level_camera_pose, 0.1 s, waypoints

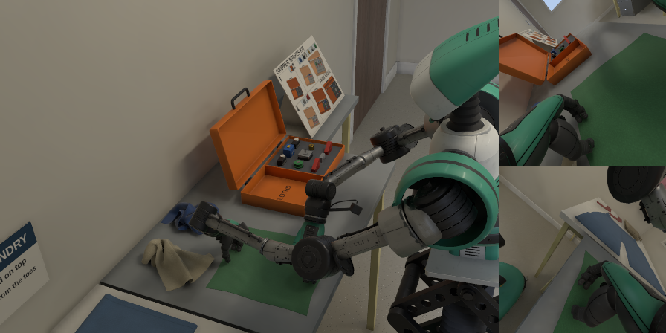R 106 1023 1145, 0 100 0, -40 0 -92, 37, tips 15 21 124, 23 73 125, 6 72 125, -10 40 66, -22 39 60. L -115 1023 1245, -1 100 1, -41 1 -91, 37, tips 15 -21 124, 24 -72 125, 7 -72 125, -10 -40 66, -21 -39 60. Base. Camera 1838, -3 51 86, 100 6 0
R527756536500600500460500408037t500500500i500500500m500500500r500500500l500500500 L471756561499600501459501409037t500500500i500500500m500500500r500500500l500500500 B500500500

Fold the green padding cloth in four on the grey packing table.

R527757537500600500460500408003t502523495i499489498m500490497r500500496l501500496 L471757561500600500459500409003t502476494i499512498m499511497r500500495l500499496
